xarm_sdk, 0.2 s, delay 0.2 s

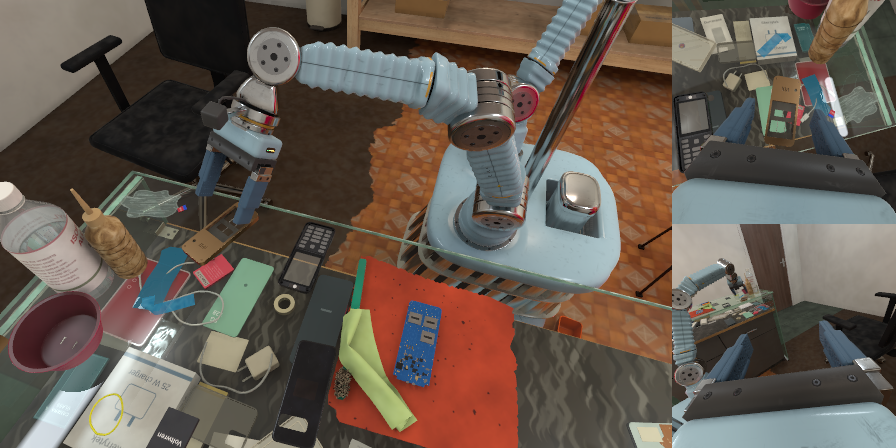R 359 -305 965, 54 84 -7, 84 -54 -1, 94. L 510 563 913, 24 60 -76, 93 -36 0, 78. Camera 209 888 1369, 21 -58 -79, -95 -32 -2
right.set_servo_cartesian([359.5, -304.6, 964.8, -169.8, -85.9, 46.9])
right.set_gripper_position(850)
left.set_servo_cartesian([509.5, 563.4, 912.8, 179.8, -40.1, 68.9])
left.set_gripper_position(707)

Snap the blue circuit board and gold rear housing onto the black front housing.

right.set_servo_cartesian([359.3, -304.8, 964.8, -170.5, -85.9, 47.6])
left.set_servo_cartesian([513.7, 571.0, 899.6, 179.8, -40.1, 69.4])
left.set_gripper_position(653)
